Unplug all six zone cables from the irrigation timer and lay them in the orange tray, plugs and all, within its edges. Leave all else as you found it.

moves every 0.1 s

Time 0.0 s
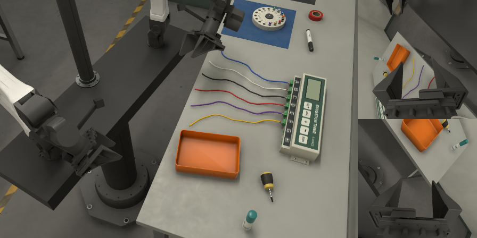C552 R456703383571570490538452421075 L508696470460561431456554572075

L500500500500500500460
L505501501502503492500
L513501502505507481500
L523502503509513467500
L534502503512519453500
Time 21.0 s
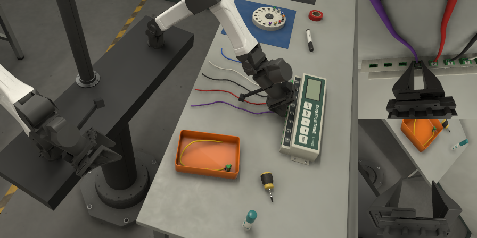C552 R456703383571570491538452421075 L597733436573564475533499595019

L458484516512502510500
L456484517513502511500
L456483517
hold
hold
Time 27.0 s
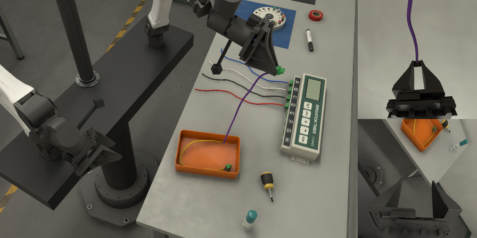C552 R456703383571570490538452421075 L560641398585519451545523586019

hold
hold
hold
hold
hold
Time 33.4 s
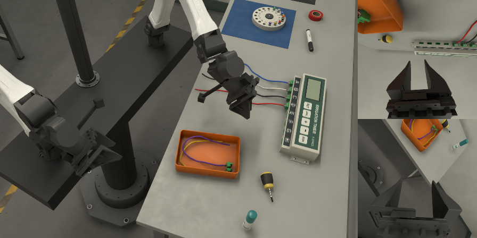C552 R456703383571570490538452421075 L560707418576557468532510594035

L552500558503506491500
L550508555504506493500
L548518551505506495500
L552522547505505495500
L558523542504504495500
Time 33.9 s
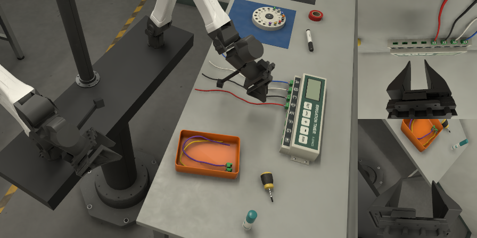C552 R456703383571570490538452421075 L578712439579555472532503595035

L557532531504503497500
L550543519504503501500
L538548507505503505500
L530544498504503508500
L525536493503503508500
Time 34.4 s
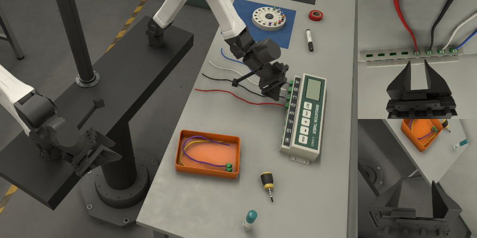C552 R456703383571570491538452421075 L593725448578558476531498595035

L521531492503503508500
L516528494503502508500
L513526498503501508500
L510523501
L507518502
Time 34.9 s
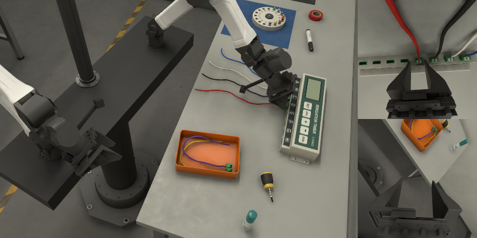C552 R456703383571570490538452421075 L600731445575562475533498594035

L505514502
hold
hold
hold
L502507501501501502465
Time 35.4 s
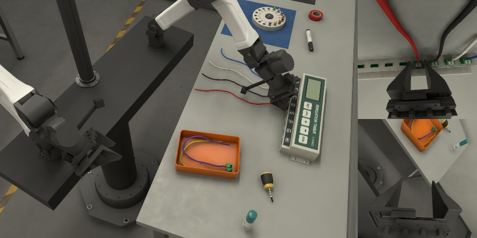C552 R456703383571570490538452421075 L601733445573564476533498595035

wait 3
L501506499
L495499500501501502500
L487490500502500502500
L478486503504500503500
L471485507506500506500
L466485511508500507500
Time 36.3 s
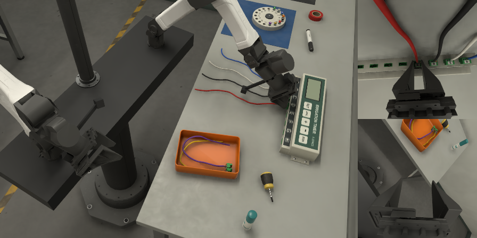C552 R456703383571570490538452421075 L600733445573564476533498594019

L461484513509501509500
L459484514510501510500
L458484515511501511500
L460484514
hold
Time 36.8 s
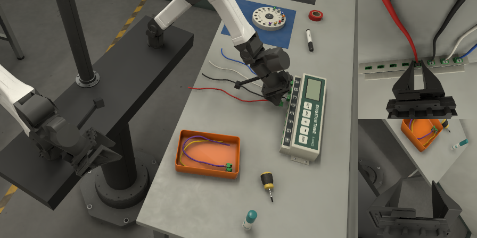C552 R456703383571570490538452421075 L593730447569569479534494594019

hold
hold
hold
hold
L495496504
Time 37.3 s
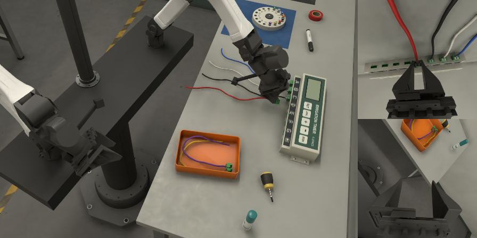C552 R456703383571570490538452421075 L590729448567572481535493594019

L495483499500502499500
L495466494498504497500
L497442491496506494500
L498418487494507491500
L497401486492508489500
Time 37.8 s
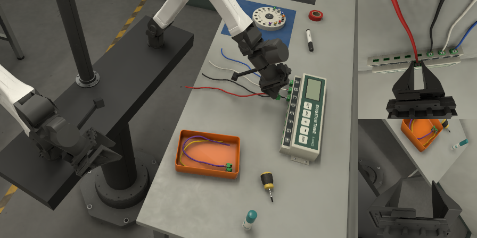C552 R456703383571570490538452421075 L589720448569569478536493593019

L496392486492509488500
L494389487492509488500
L492390488492510489500
L487393488492511490500
L484397486493512491500
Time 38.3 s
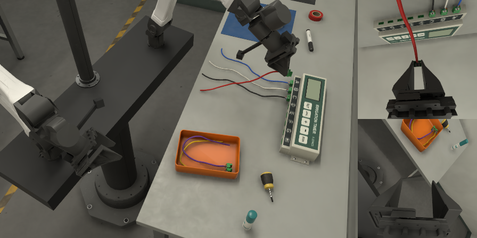C552 R456703383571570490538452421075 L589686444575556466542498591019

L480400483492513491500
L476402478492515491500
L471405471490517491500
L467412463489518492500
L464431449488519494500
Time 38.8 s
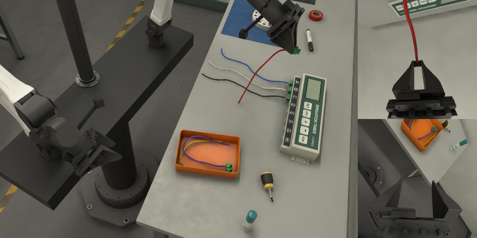C552 R456703383571570490538452421075 L585660437576545453552501585019

L461450437488518497500
L458461428486516497500
L457468422485513497500
L456477420484511498500
L456483419484510499500
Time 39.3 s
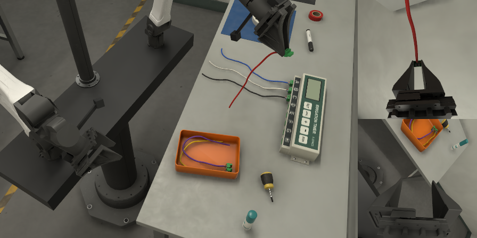C552 R456703383571570490538452421075 L569644414566533432569510572019

L457485424484508499500
L459485429484506499500
L463484435485505498500
L467485441486504499500
L472487447487503499500
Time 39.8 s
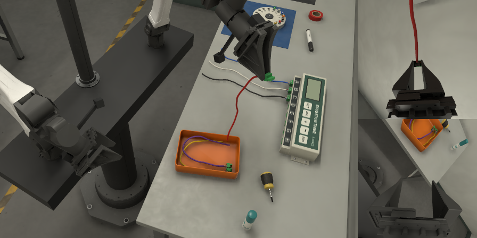C552 R456703383571570490538452421075 L553643393558525422576519562019

L477490453489502499500
L482492460491502499500
L485493466492501499500
L489493473493501500500
L492494479
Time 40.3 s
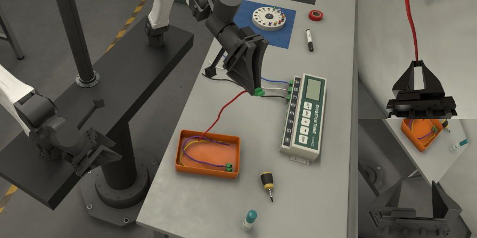C552 R456703383571570490538452421075 L545642382554520419578522558019

hold
hold
L501493492496499499500
hold
L501494493
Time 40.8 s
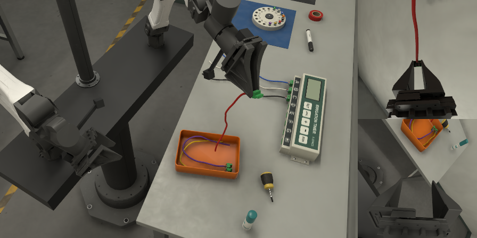C552 R456703383571570490538452421075 L544642380554520418578523557019

hold
hold
hold
hold
hold
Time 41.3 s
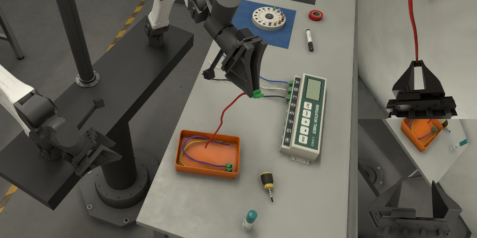C552 R456703383571570490538452421075 L544642380554519418578523557019

hold
hold
hold
hold
hold
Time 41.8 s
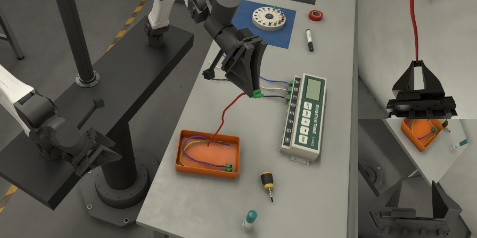C552 R456703383571570490538452421075 L544642380554519418578523557019

hold
hold
hold
hold
hold
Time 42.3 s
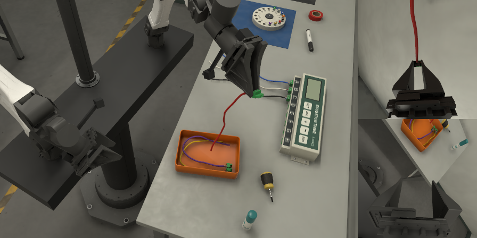C552 R456703383571570490538452421075 L544642380554519418578523557019

hold
hold
hold
hold
hold
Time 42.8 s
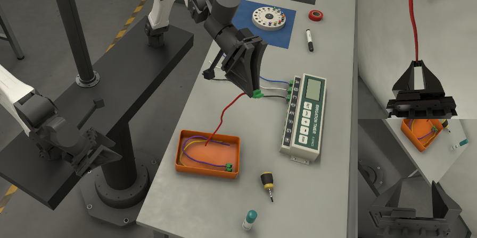C552 R456703383571570490538452421075 L544642380554519418578523557019

hold
hold
hold
hold
hold
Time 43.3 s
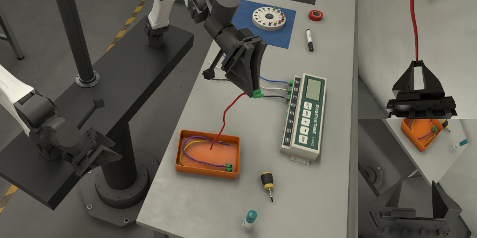C552 R456703383571570490538452421075 L544642380554519418578523557019

hold
hold
hold
hold
hold
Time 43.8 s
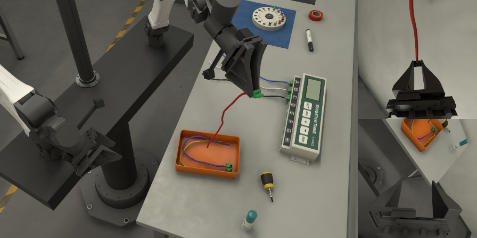C552 R456703383571570490538452421075 L544642380554519418579523557019

hold
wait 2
L511509498502502500500
L523521503506503501500
L541530507508503502500
L554538511508501503500
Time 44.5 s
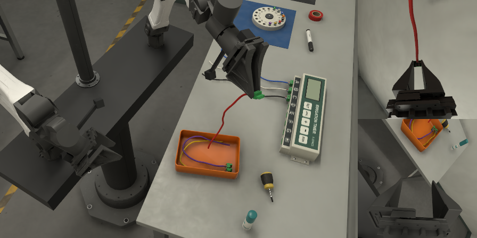C552 R456703383571570490538452421075 L547643380553520418579523557019

L547542513505495507500
L527544513500489511500
L501552508496486514500
L482563504495484518500
L473566504494483519500
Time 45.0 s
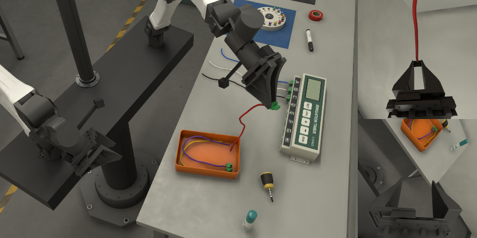C552 R456703383571570491538452421075 L558662385558532425571527565019

L471559503493482519500
L474554502493482517500
L479555502495482516500
L480561504499483516500
L479570506504484517500
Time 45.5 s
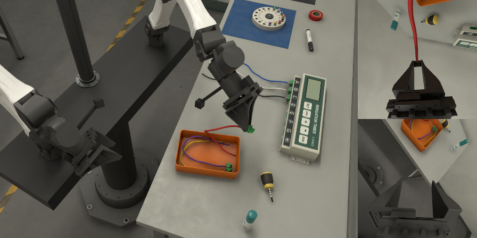C552 R456703383571570490538452421075 L548686386560545434555537575019

L477582505508486520500
L476595505512488524500
L481603510515490525500
L488601517517491523500
L493585518516493520500
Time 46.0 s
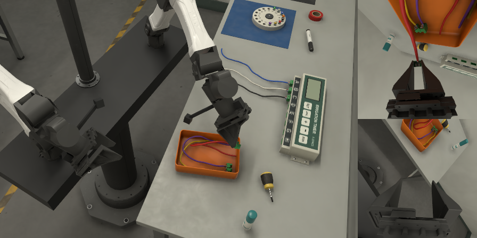C552 R456703383571570490538452421075 L542708387557561445538540583019

L496565514512495516500
L499547509508496513500
L501535506505497510500
L502528504504497508500
L501524503
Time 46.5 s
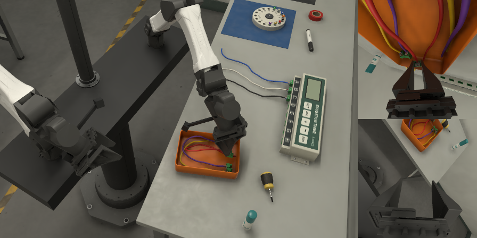C552 R456703383571570490538452421075 L541729392549576458528533590019

L500519502
L500514501
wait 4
L500500500500500500500
hold
hold
hold
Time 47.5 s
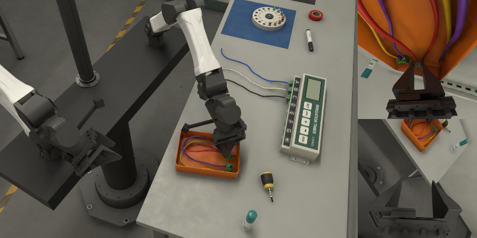C552 R456703383571570490538452421075 L541733392548578459527531591019

L500500500500500500516
hold
hold
hold
hold
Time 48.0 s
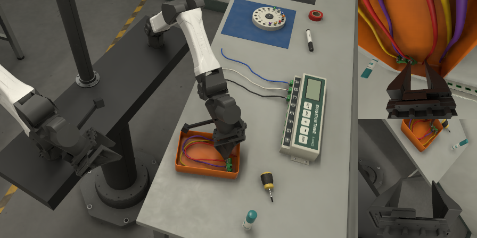C552 R456703383571570490538452421075 L541732392548578459527531591035

L501487500499501496500
L503470501498504490500
L504449505497506483500
L506427511496509477500
L514413521495509473500
L525410531495508472500
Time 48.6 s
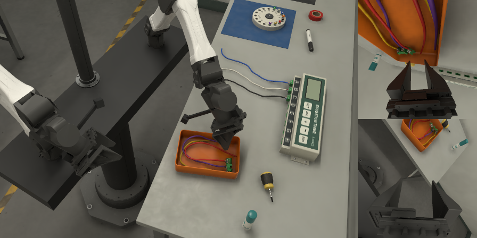C552 R456703383571570490538452421075 L540724396553573457535528590035

L536423546496506474500
L544445560500504477500
L552469571504502481500
L558486577507499484500
L557496575508499486500
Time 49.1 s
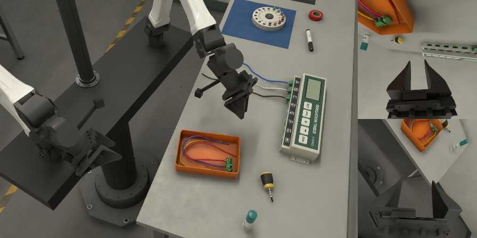C552 R456703383571570490538452421075 L556705417568558455542519589035

L555499570507499488500
L553500567506500488500
L554501565506500489500
L553509563506500490500
L552520562508500492500
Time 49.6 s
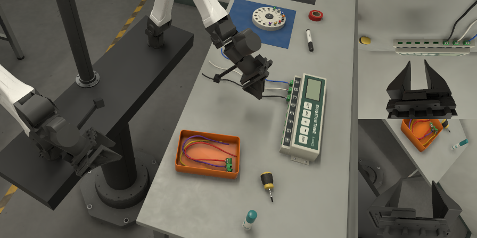C552 R456703383571570490538452421075 L575710440575556465538507592035

L556523558507499493500
L561525553507499493500
L560535541506499496500
L554543528506499500500
L545544511505501503500
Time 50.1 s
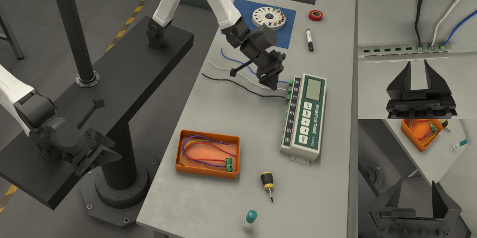C552 R456703383571570490538452421075 L593721458578557474532498595035

L536540499504502506500
L528535492503502507500
L522532491503502508500
L516529493503502509500
L512527497
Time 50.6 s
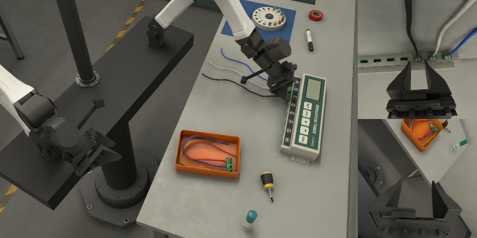C552 R456703383571570490538452421075 L602730456575561475533498594035

L509522499
L507518501
L505514501
hold
L503508501501501503500
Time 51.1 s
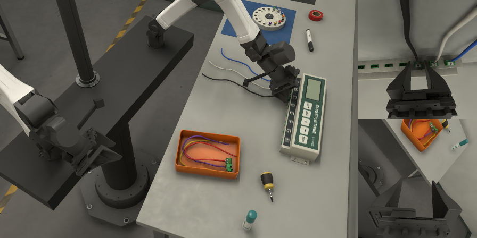C552 R456703383571570490538452421075 L604734455573564476533498594035

hold
hold
L502506501501501502465
hold
hold
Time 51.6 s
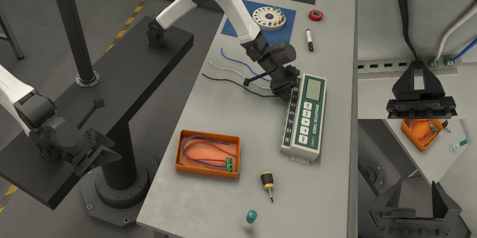C552 R456703383571570490538452421075 L605734455573564476533498594019

hold
L498504501
L492495502501500502500
L485489504502499502500
L477487507504500505500
L471487511505500507500
L467487514507500508500
L463486515508500510500
L461486516509500511500
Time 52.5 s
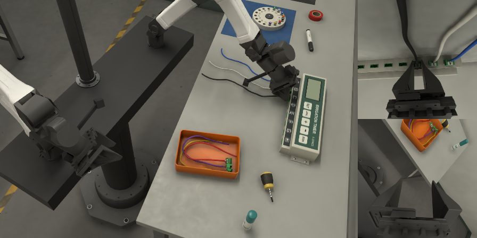C552 R456703383571570490538452421075 L604733455573563475534498594019

L461486515
L465486514
hold
L488499507504499504500
hold
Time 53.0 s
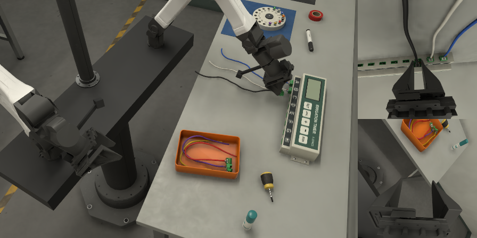C552 R456703383571570490538452421075 L596729458568570479534495594019

L492502505
hold
hold
hold
L494485500500502499500
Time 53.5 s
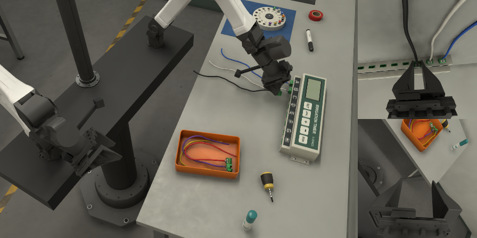C552 R456703383571570490538452421075 L595730459567572480534494594019

L493469497499504498500
L494447495497506495500
L496423492496507492500
L497406490494508490500
L496398489494508489500
